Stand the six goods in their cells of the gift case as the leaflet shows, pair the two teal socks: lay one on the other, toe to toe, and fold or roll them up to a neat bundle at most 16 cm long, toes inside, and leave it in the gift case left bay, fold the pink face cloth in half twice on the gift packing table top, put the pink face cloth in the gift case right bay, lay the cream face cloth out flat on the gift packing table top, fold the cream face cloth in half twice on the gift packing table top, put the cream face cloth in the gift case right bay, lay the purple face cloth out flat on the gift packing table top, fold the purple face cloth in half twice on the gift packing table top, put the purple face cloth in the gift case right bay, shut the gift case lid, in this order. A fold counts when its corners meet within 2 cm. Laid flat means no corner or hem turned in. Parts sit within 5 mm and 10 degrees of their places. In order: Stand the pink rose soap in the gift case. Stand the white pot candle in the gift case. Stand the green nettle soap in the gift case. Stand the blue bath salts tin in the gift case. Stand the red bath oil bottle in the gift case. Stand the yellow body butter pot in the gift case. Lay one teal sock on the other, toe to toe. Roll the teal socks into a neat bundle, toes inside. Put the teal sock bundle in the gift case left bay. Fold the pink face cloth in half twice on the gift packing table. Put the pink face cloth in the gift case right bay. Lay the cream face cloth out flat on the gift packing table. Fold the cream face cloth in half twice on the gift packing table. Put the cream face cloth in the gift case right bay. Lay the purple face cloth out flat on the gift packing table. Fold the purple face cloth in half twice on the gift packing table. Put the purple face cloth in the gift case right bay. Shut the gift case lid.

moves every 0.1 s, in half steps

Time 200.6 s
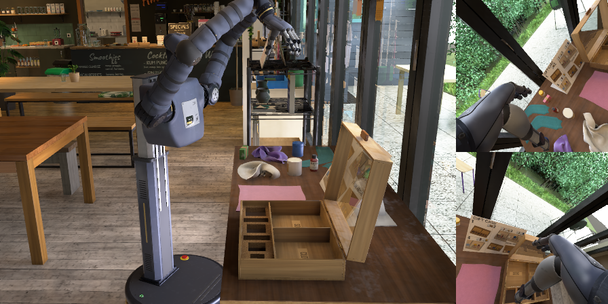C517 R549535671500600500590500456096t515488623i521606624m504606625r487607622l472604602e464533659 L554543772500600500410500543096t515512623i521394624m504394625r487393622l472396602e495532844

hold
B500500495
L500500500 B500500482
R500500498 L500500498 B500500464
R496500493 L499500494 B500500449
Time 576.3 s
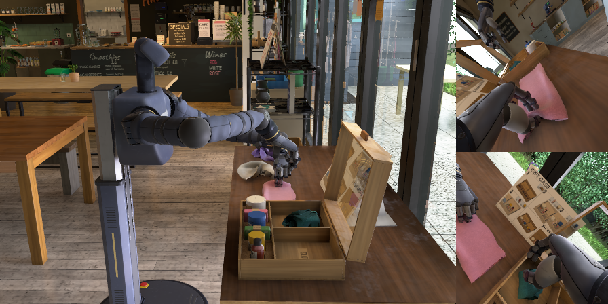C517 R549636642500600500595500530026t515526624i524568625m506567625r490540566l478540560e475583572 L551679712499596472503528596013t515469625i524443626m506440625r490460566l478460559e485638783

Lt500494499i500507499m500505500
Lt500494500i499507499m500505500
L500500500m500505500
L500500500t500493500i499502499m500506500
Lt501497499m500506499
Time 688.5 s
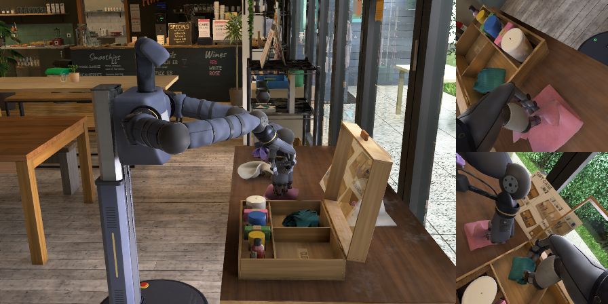C517 R544633625500600500589500546027t515526624i523568625m506567625r490540566l478540559e461584562 L547669666510591540521459589005t515470626i523449626m507450625r490457556l478458551e506608731

L500510500502498498500
L499516494504498499500
L500514492504500499500
L499508494
L499506496502500500500
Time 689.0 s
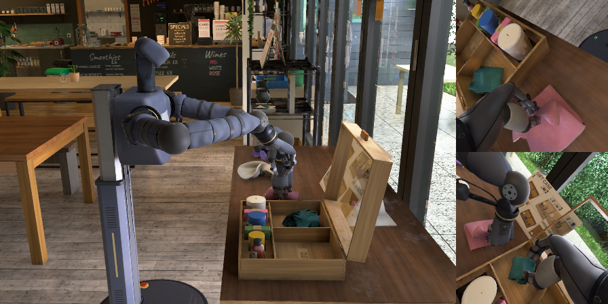C517 R544633625500600500589500546027t515526624i523568625m506567625r490540566l478540559e461584562 L547672665510590542520457588005t515470626i523449626m507450625r490457556l478458551e505609729

hold
hold
hold
hold
L501496504498500500500
L500490510496500499500
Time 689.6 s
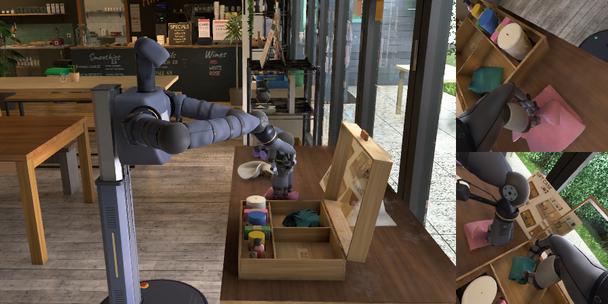C517 R544633625500600500589500546027t515526624i523568625m506567625r490540566l478540559e461584562 L547672665510590542520457588005t515470626i523449626m507450625r490457556l478458551e505609729

L501486516492498500500
L502482521489498504500
L502478527487498503500
L501474531485498503500
L503476535485498505500
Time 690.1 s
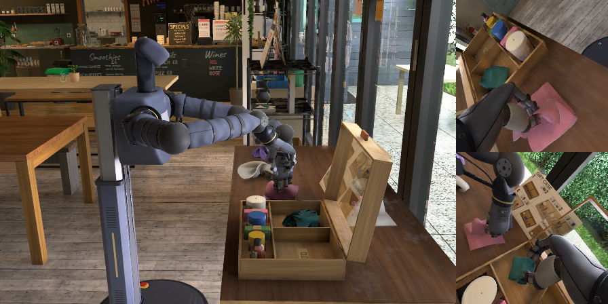C517 R544633625500600500589500546027t515526624i523568625m506567625r490540566l478540559e461584562 L547667671507595531519468593005t515469626i523449626m507450625r490457556l478458551e507609741

L504478540485498505500
L503482535487498503500
L502486529489498502500
L500492520491498502500e497500532
L501494513e498498518
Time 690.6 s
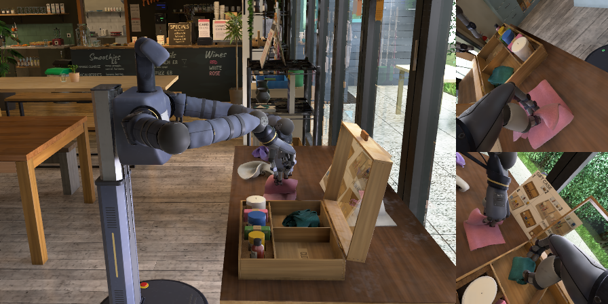C517 R544633625500600500589500546027t515526624i523568625m506567625r490540566l478540559e461584562 L548663679504598521518478596005t515469626i523448626m507449625r490457556l478458551e506610754

L501496504498500502500e501496504
hold
hold
hold
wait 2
L499502496502500498500
